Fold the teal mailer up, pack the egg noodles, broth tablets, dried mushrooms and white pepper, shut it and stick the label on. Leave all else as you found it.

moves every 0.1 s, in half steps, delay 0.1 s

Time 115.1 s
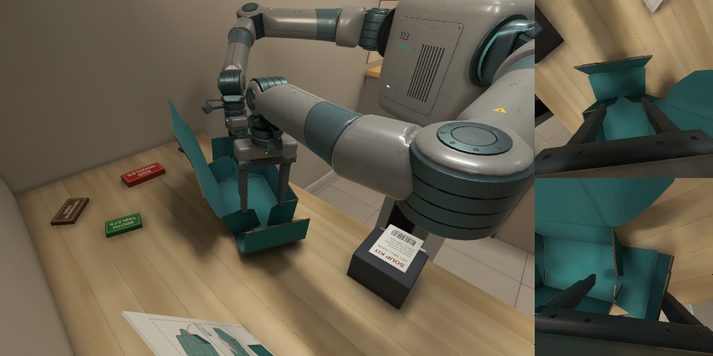C535 R478624443506598480469521593128e486524533 L497609379496600498405496468080e549539310

R500494500 L510524508502500498500
R501494496 L509526506501500496489
R502496491 L509532504503500493500
R504496489 L509532502503500493500
L509534502
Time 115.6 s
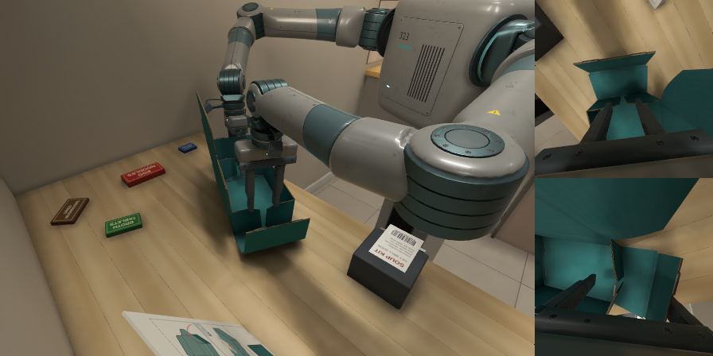C535 R477623443506598481469520593128e486523533 L498611380498600499405498468052e548540311

hold
hold
L506532499502500498492
hold
hold
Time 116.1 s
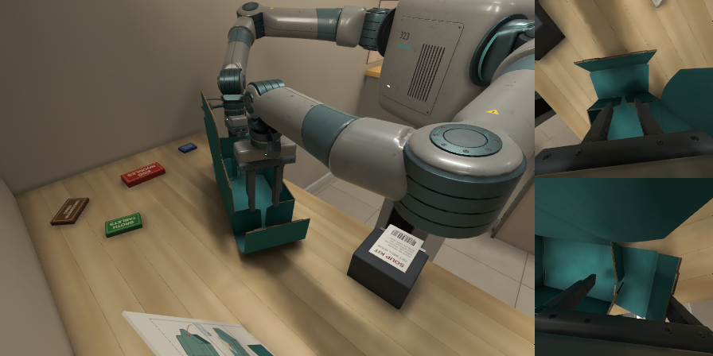C535 R477623443506598482469519593128e486523532 L498611380500600500405500468044e548541311

hold
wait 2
R502508491
R503518493
R502518491498498498500
R504508487
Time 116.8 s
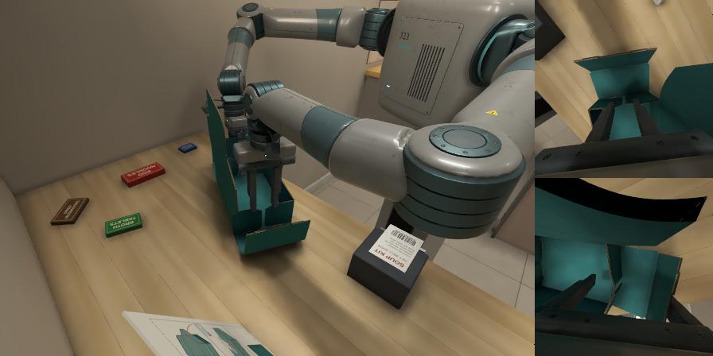C535 R477625443506598482469519593128e486525532 L498612380500600500405500468042e548541311

R508480476e495488487 Le502518502
R511454463496500499500e495476487 Le500510502
R517432452483500495500e503478507
R520422443470500490500e512492532
R521422441459500485500e518506552
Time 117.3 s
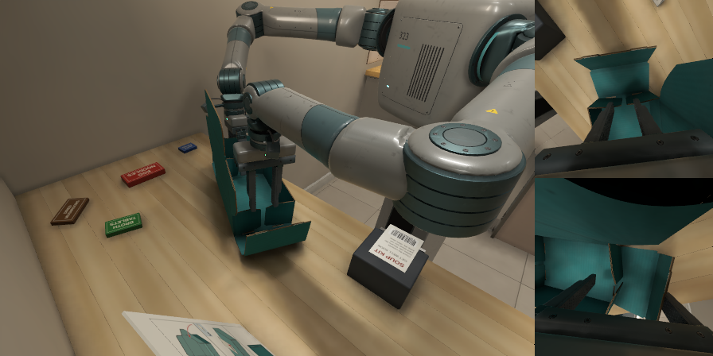C535 R478619441507598480469521593128e486521532 L498611380500600500405500468048e548540311

R521424439450500483500e522520561
R518436446448500481500e526532564
R515446461448500481500
R510452468448500481500
R509460472450500483500
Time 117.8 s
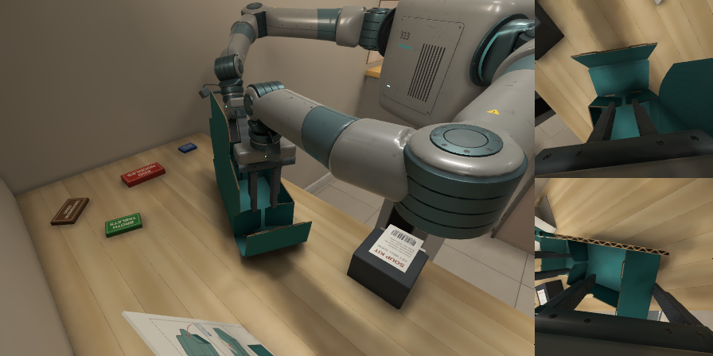C535 R482607431517585451472552581128e491526544 L498612380499600500405500468039e548540311

R504476481461500487500
R501492494472500491483
R497508505
R494518513491500498464
R493524518
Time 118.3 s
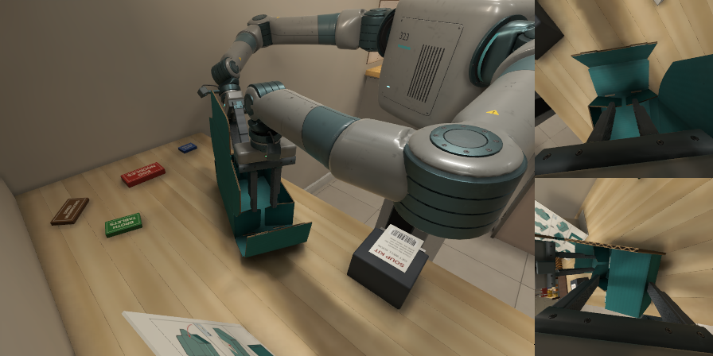C535 R482604429523572434477570568098e495535551 L498612381499600500405499468039e548541311

R495526517500500500478
R496528513511500502500
R500526508522500506491
R500528502533502512500e472456459
R502526498538504519496
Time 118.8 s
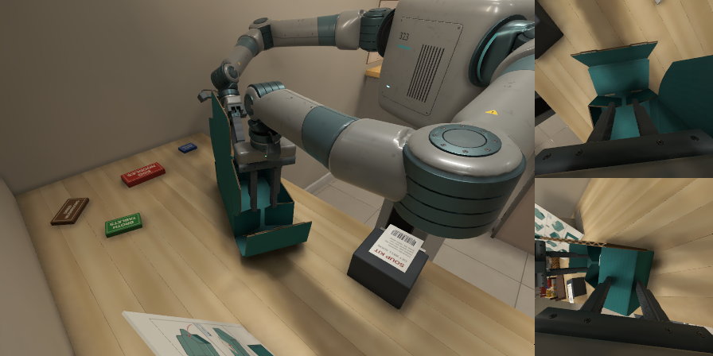C535 R481609433522575438476566571057e495534550 L498612381499600501405499468039e548541311

R501524496541506525500
R502524498540508529500
R500526498535510536500
R500530498530512539495
R500530500527512544500
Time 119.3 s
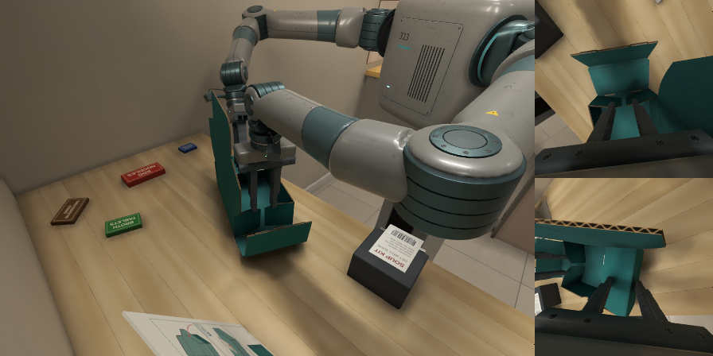C535 R481614433505591458470541586049e489524539 L498612381499600501405499468039e548541311

R498530502523512545494
R497536507521512547500
R496546509521510547490
R494556513521508545490e479542431
R491564518522508543490
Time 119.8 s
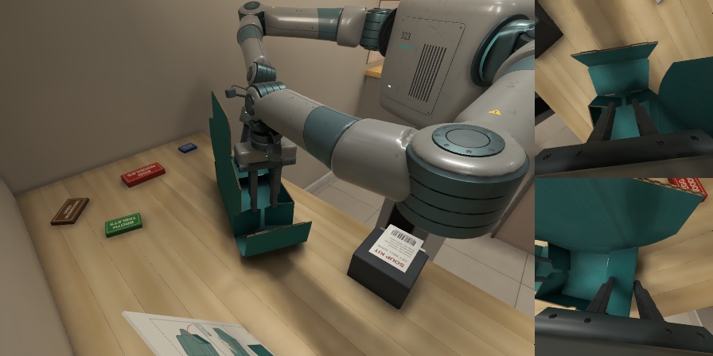C535 R481614432473591468467522592046e486524531 L498612381498600501405499468039e548541311

R490570522524506538500
R496502499500500500500 L496504499500500500500
R495504497
L496504499
hold
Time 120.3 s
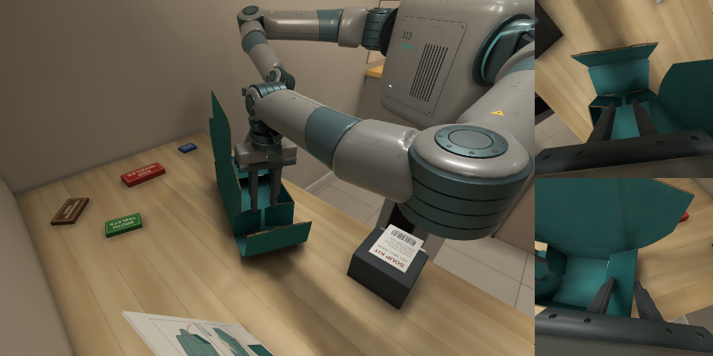C535 R481614432463587468466519592045e485525530 L498612381498600501405499468041e548541311

hold
L502508498500500498500
L502510498500498498504
L502514498497498496500
L504518497497498496506
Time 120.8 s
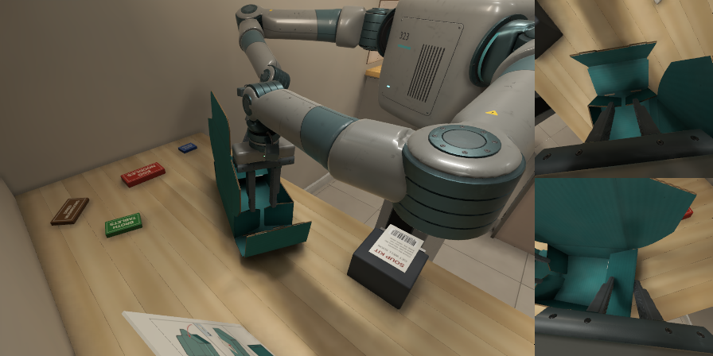C535 R480614432464588468467520592044e485525530 L497612381500600501405500467044e548540312

hold
hold
hold
L506514491
L508510488
L510506486
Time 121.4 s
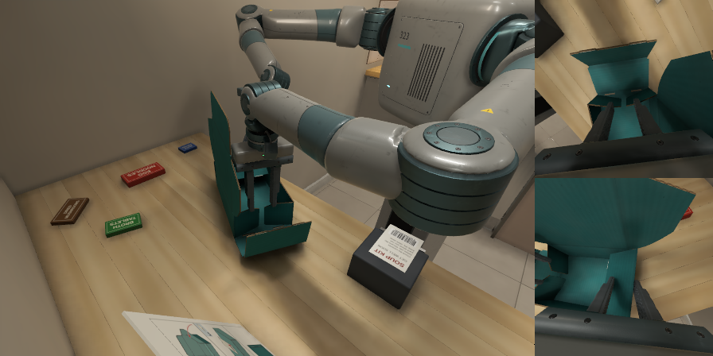C535 R480614432464588468467520592044e485525530 L497612381500600501406501467046e548540312

L509502484
R500504500502500500490 L510502486500500498500
hold
hold
hold
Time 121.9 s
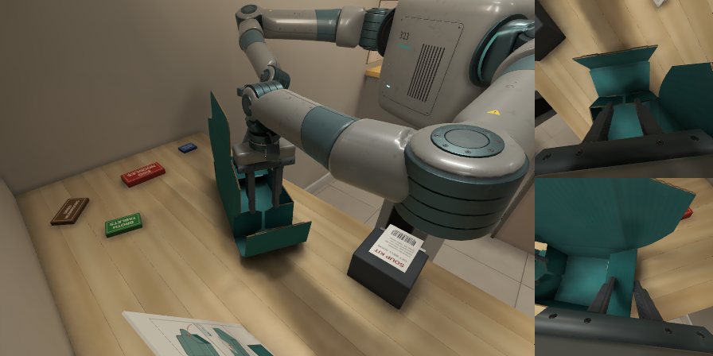C535 R480614432464588468467520592043e485525531 L498612379501600501406501467049e549540311

hold
hold
hold
L502502498500500498503
L501500496500500500500
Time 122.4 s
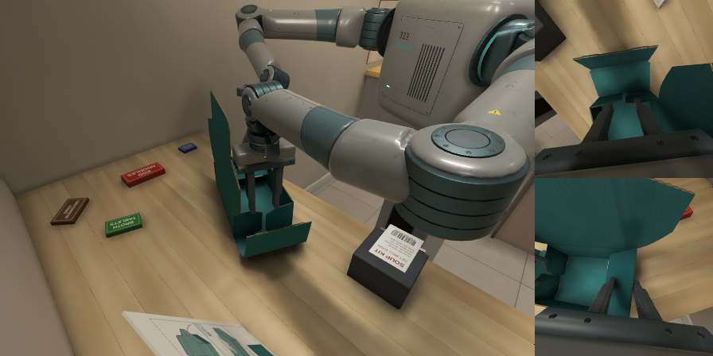C535 R480614432464588468467520592042e486525531 L498612379501600500406501467052e549540311

L501500494
L503500493
L501504494
R502504502502500500490 L501510496
L502514498
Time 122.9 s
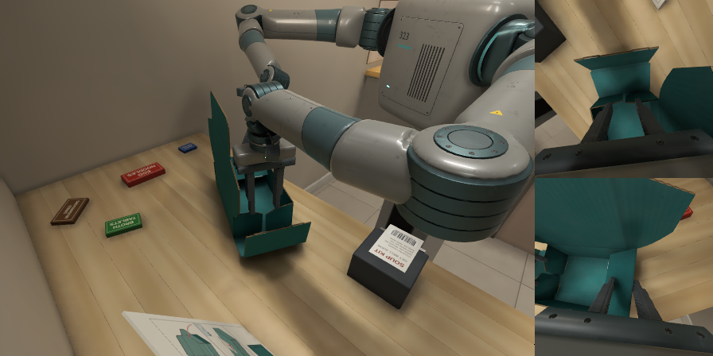C535 R480614432464588468467520592041e486525531 L499612379501600500405501467052e549540310

R502504500 L502518498
R502506498504500499500
R503508493506502501500 L502518498
R502508489
R502510487506502501510
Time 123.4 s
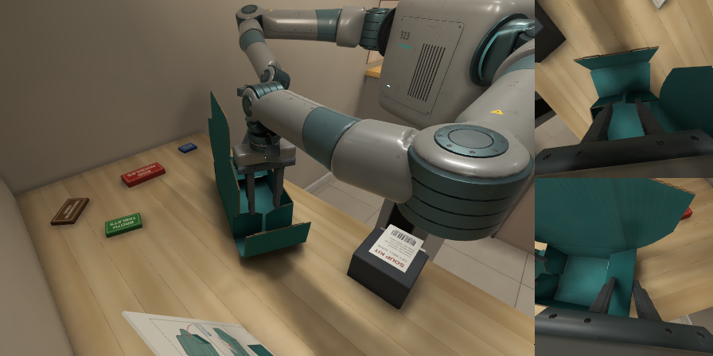C535 R480614432463588468467519592040e485525530 L499612379501600500405501467052e549540311

R502516487504502499505 L502518498
R498518490502502500500
R499518496498502498500
R500522498
R498528498500500500500
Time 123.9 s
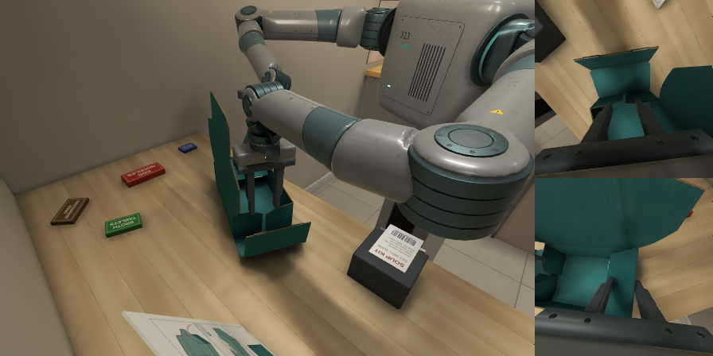C535 R480615431463588469468519593049e485526528 L498612379501600500405501467052e549540311

R498536500504500501490
R497542505509502504500
R496550509514502508490
R494558513518502511500
R491564516523502512500
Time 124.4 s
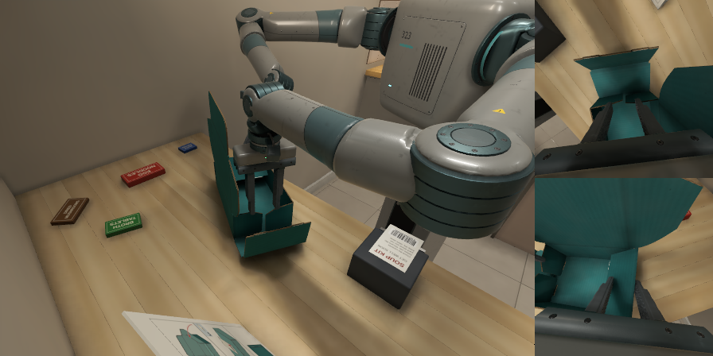C535 R480615431459586469467517593047e484528527 L498612379500600500405500467052e549540311

R490568520525502514500
R488572523527502515500
R489576527528502517500
R494504499500500498500 L494504499500500500500
R494504499499500494500
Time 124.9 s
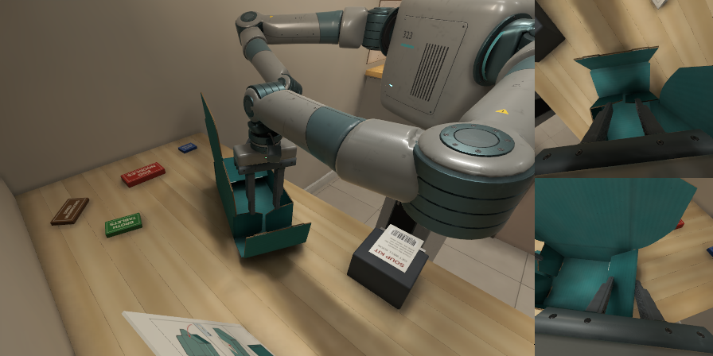C535 R481615431450581470466513593047e484531525 L498612379500600501406500467052e549541311

hold
hold
hold
hold
R500502500494498491500
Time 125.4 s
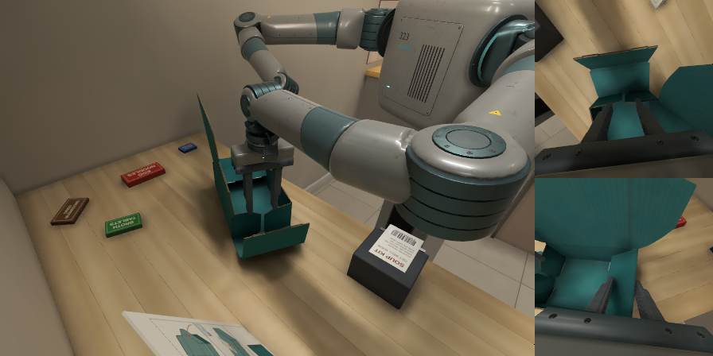C535 R480615431453583469466516593047e484530526 L497612378500600500406500467052e549540311

R500500500484496479500
R500496500476494470500
R502492500469492467490
R502488498467492466490e535484585
R502484498467492466506
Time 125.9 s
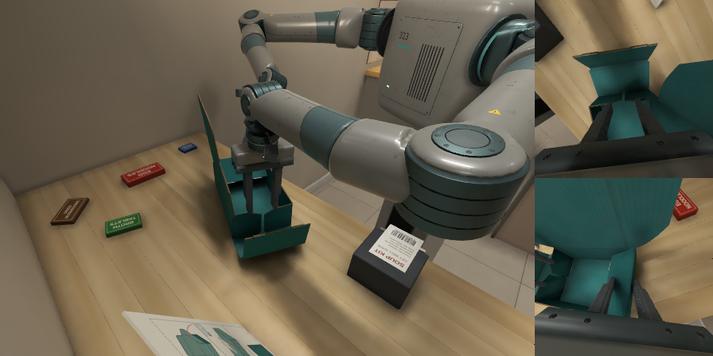C535 R480614431470584455468535588040e489529540 L497612379500600500406500467052e549540311

R502480498467492466500
R500480498469492467513
R498482498475494476500
R498488498 L504504497500500500507
hold
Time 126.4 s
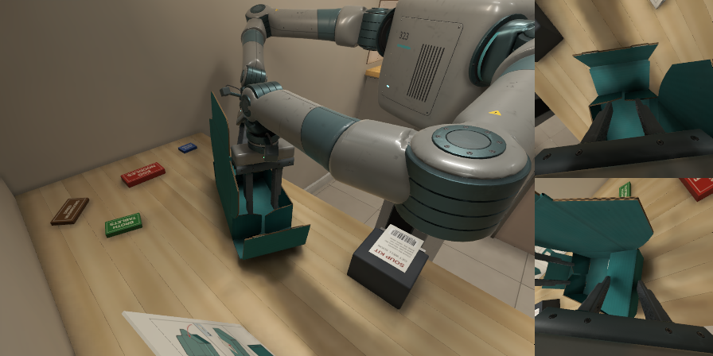C535 R479611431488578439473556578062e494525550 L497612379500600500406500467059e549540311

L505504495500500500505
hold
L505500493500500498506
L505500493
L505500493
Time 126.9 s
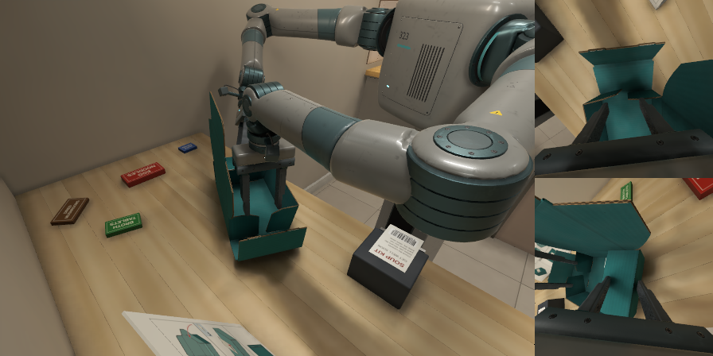C535 R479611431489578438473557577062e494525550 L498612378500600500405500467070e549540310

L503504495
L503510495
L504514497
R502500500500500498500 L504518497
R503498495501496494500 L504518497
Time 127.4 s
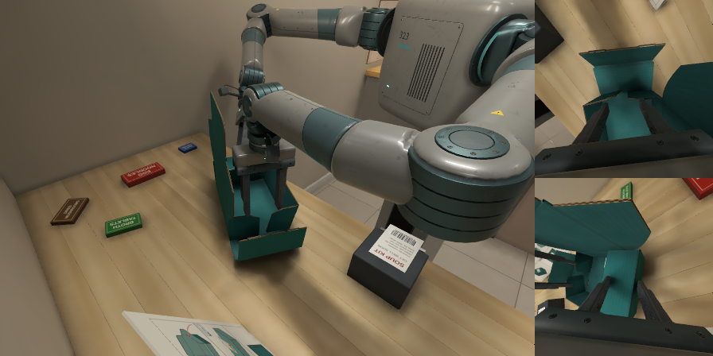C535 R479611431489578438473558577062e494525550 L498612378499600499405499467069e549540310

R503496493499490486503 L504518497502502498500
R504494489499486482500
R500492490498486480500
R502488487498486480500
R501488485498486480505
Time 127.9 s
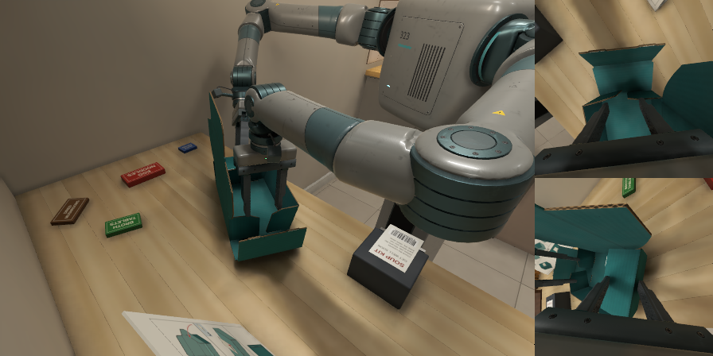C535 R480610430502578438474560575066e493520547 L498612378498600499405498468069e549540310

R501488485497488484500
hold
hold
hold
R503498493
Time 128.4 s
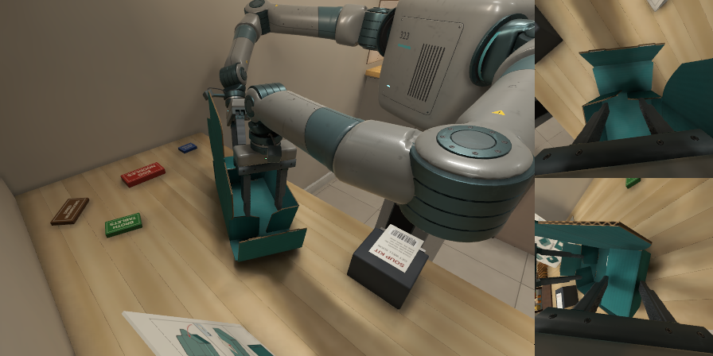C535 R480609429511577438474563574071e492521546 L498612378498600499405498468069e549540310

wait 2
L504514499506502489500
L506510499509502482503
L506506499510502476500
L506504499511502473500
L506502499511502471500
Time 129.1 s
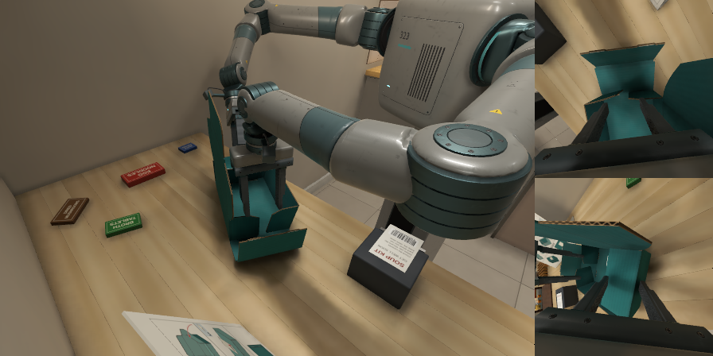C535 R480609429511577438474563574071e492521546 L498611378507600502405507468071e548540311

L508502499511504473503
L511504494508510480500
L512506488506518487504
L515510481503524493500
L512512479502526498504
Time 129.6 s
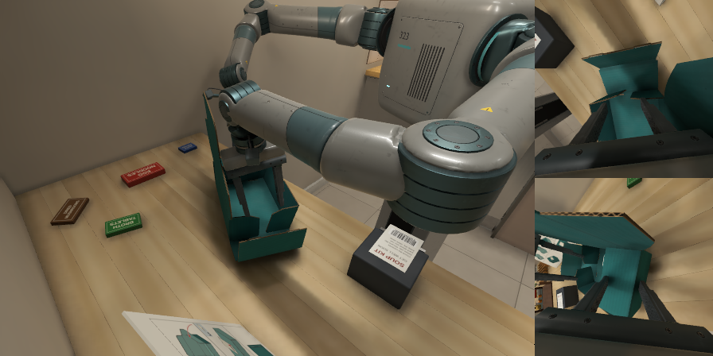C535 R480609429511577437474563573071e492521546 L499610377517598505405517476076e547540313

L511514482499520504500
L508518488496512513500
L502520491496502513500
L497520494498494511493
L493522497498488509500
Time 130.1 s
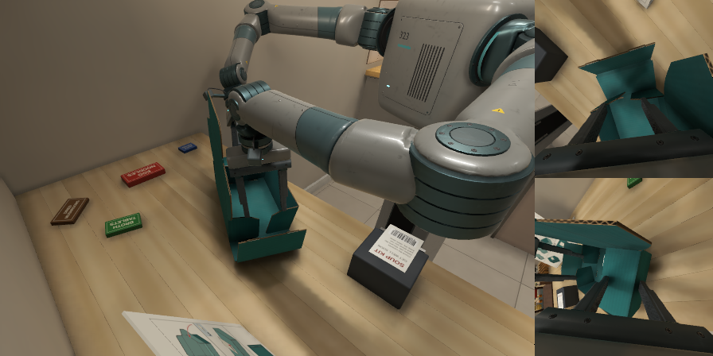C535 R480609429511577437474563573071e492521546 L499611375509600502402510483071e549539310

L494522501500486508494
L496522499500490508500
L500522498499494506500
L500526498499496506500
L500526498499498506500
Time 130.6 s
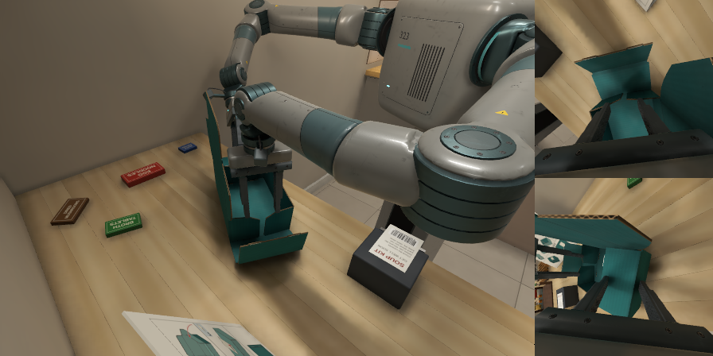C535 R480609429511577437474563573071e492521546 L497611375503600500402503478062e550540310

R502500498 L500528498
hold
hold
hold
R501500494500500498500
R500498490497500496500
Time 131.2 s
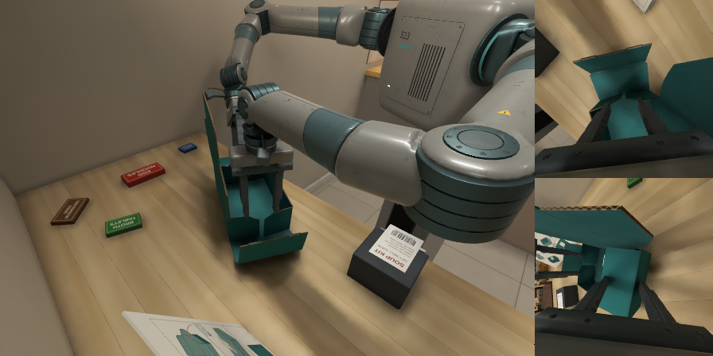C535 R480609429511577437474563573071e492522546 L497611375501600500403501478061e550540309

R502496487497500494500
R501496485497502493500
R501496485497502493500
R501498485497500493500e495508493 L504526499
R500498490497500494500
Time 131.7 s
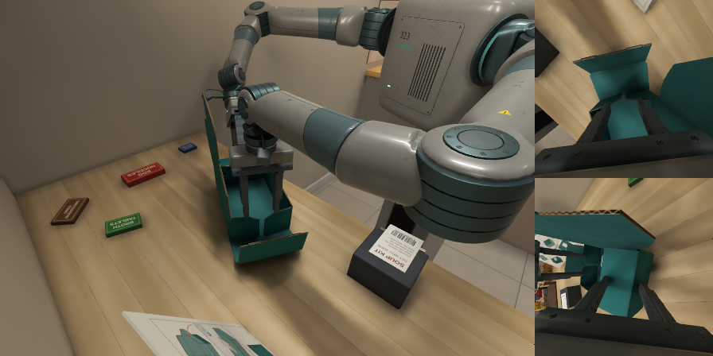C535 R480609427513575436477566572071e492524545 L497611375501600500403501478061e550540309

hold
hold
hold
hold
R500500500500498498500
R500502502499496496493
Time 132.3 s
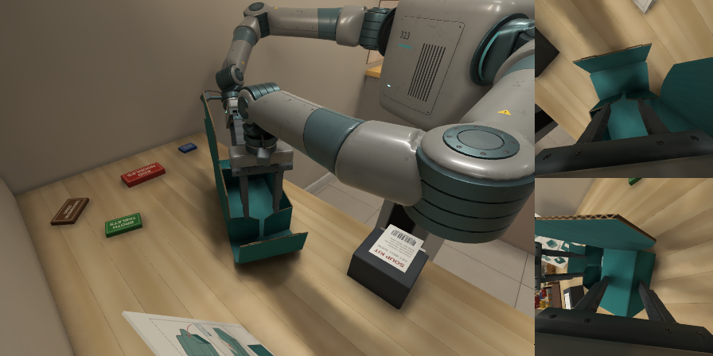C535 R480608426515574435478567571071e491524545 L497611375501600500403501478061e550540309

R500504502505494495500
R500510502514496497488
R502516498525498503500
R503520495535502512496
R503524495541504521500e470426418
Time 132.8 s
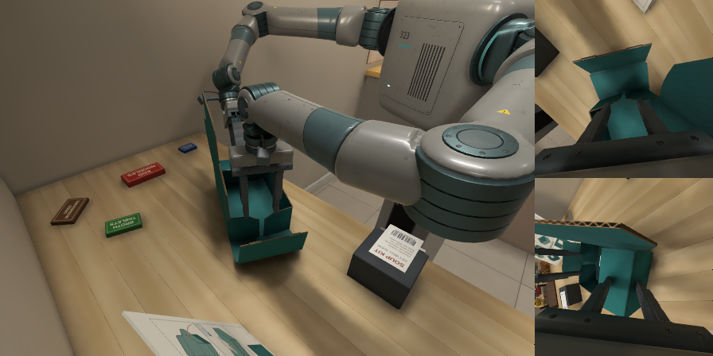C535 R480610427516581443477559577055e489520539 L497611375501600499403501478061e550540309

R503526495540508527497e473434413
R503530495535510534500e478462427
R501534496529512537497e480490439
R500534498526512542500e481506443
R498534500523512545492e481520443
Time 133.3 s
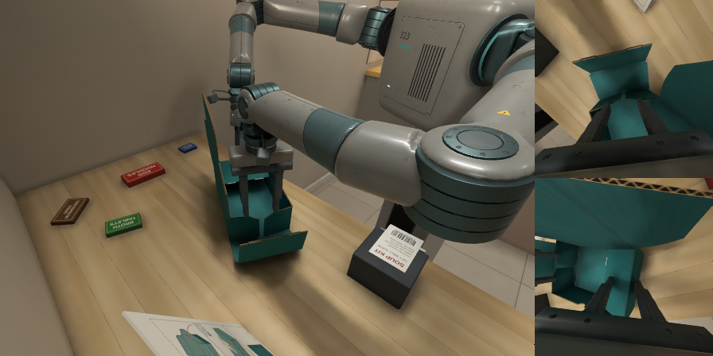C535 R480616427495593464472533590050e485512526 L497611375501600500403501478061e550540309

R496530503519512547493e483526440
R498530500517510546492
R497528505515508546500
R495524507513506544485
R495526507509504539500
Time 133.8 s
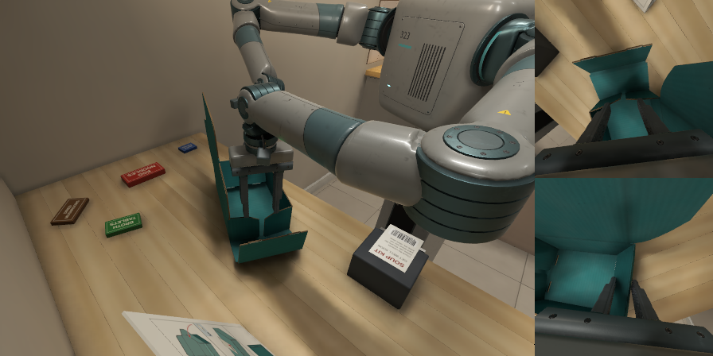C535 R480620430463590478471511595029e481518514 L497611375501600500403501478061e550540309

R497526507508504533490
R496524509507502527490
R497522507506500521490
R497518505505500513487
R498516502503500507500
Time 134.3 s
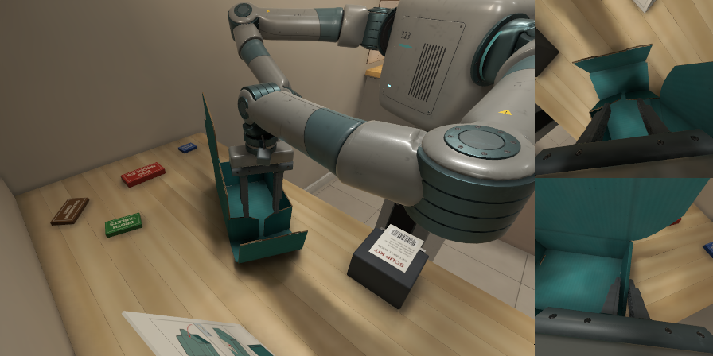C535 R479623431446582483471501596012e480524507 L497611375501600500403501478061e550540309

R500514498
hold
hold
hold
hold
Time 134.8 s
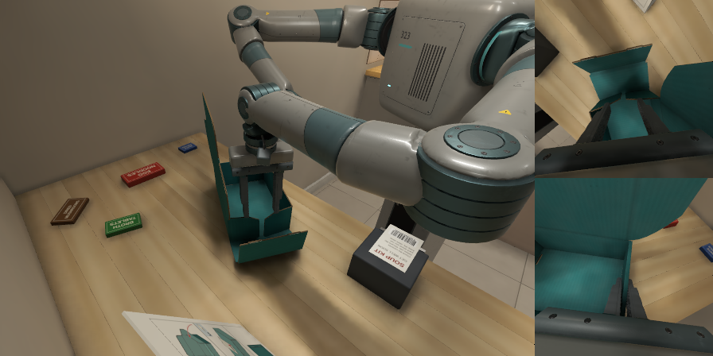C535 R479623432444581483471500596011e480525506 L497611375501600500403501478061e550540309

hold
hold
hold
hold
hold
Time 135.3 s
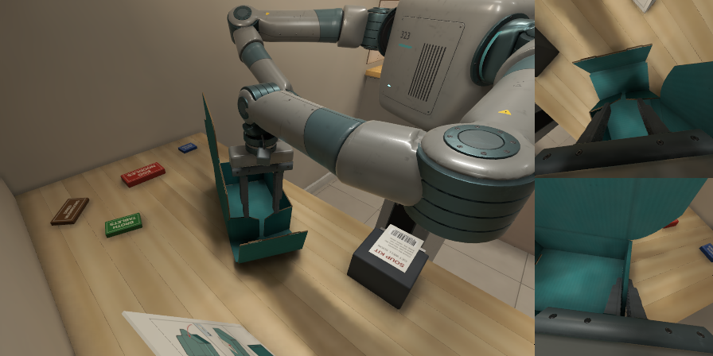C535 R479623432444581483471500596010e480525506 L497611375501600500403501478061e550540309

L511492504502502500494
L516460511502508500469
L519444523502522500500
L515434534500534502480
L513448544500544502500
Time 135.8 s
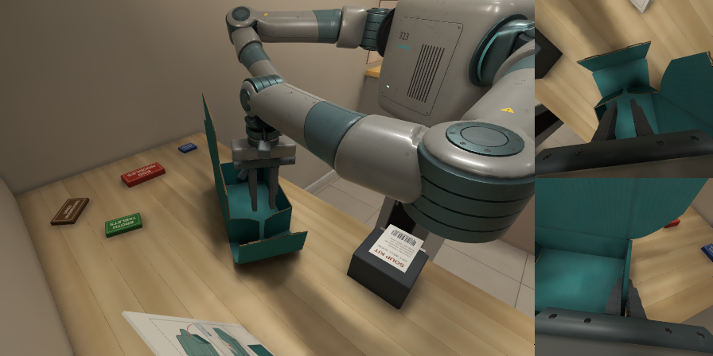C535 R478624431445582483471500596009e480525505 L498605377501600500401501486010e549536309

L507462549500548502500
L499474549503550504500
L495482548505550503500
L491488547505550505500
L489494547507548505497
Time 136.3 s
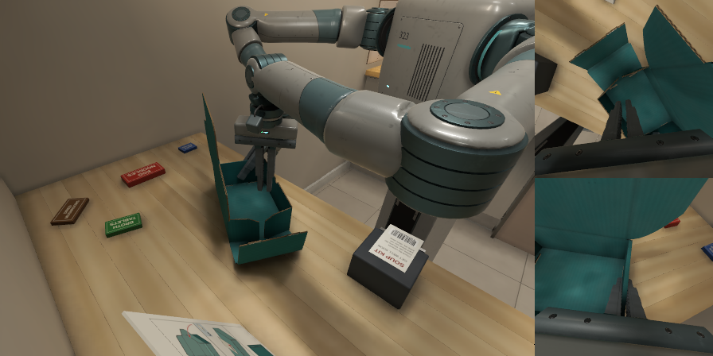C535 R478624431445582483471500596009e480525505 L498600386499600502402498519010e545534314

L487496547507548507500
L487498547507548507500
L487498547507548507500e484502521
L487498547507550507495e482502524
L487498547507550507500e482500524
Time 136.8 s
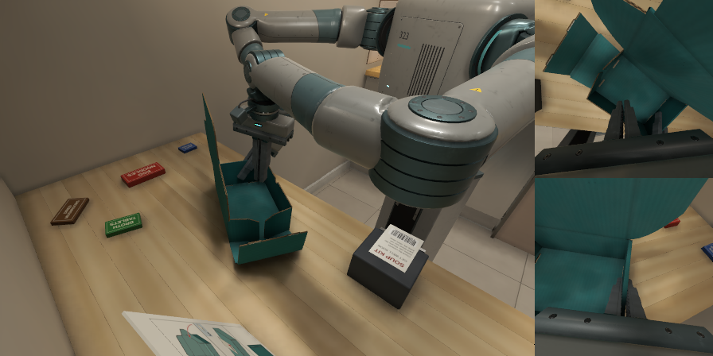C535 R478624431445582483471500596009e480525505 L495599395496600508414493550000e542534318

L485498548507550507500
L481498550507548507500
L474498554508548509500
L465502560506546511500
L455504564507546515500
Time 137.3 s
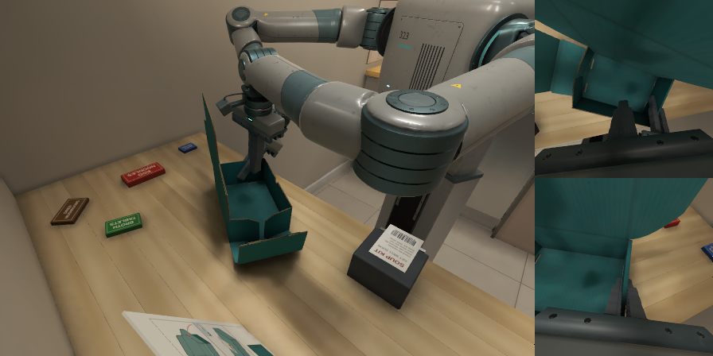C535 R478624431445582483471500596009e480525505 L491599405495599514435486575000e538535323

L448506567507546517500
L442508570508546519500
L440510570508546519500
L440514572506544519500
L443528576505532515500
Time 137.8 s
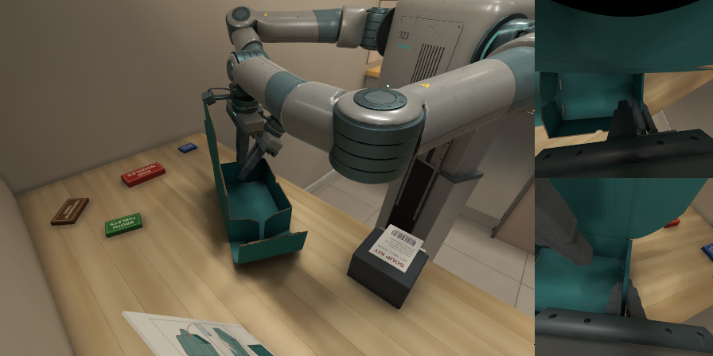C535 R478624431445582483471500596009e480525505 L479601419490597521463477590000e532537333

L451542572502520510500
R505506503 L466548555
R505510503 L482546532
R505512503 L494540513
R504516501 L500538502
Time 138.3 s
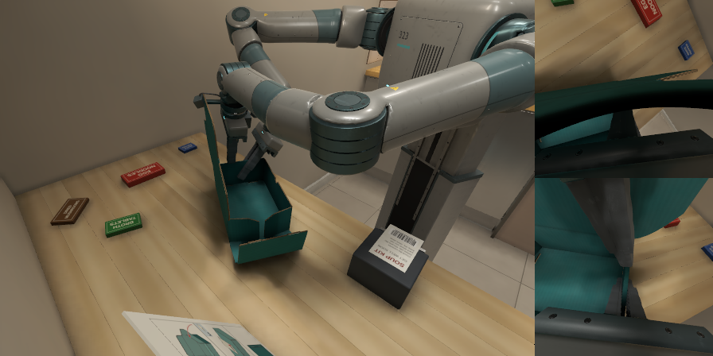C535 R479624431444581483471500596009e480526505 L473609429488597523472475593000e529542343

R502520502 L502546500
R502524502 L502558500
L502556502
L502554502
hold
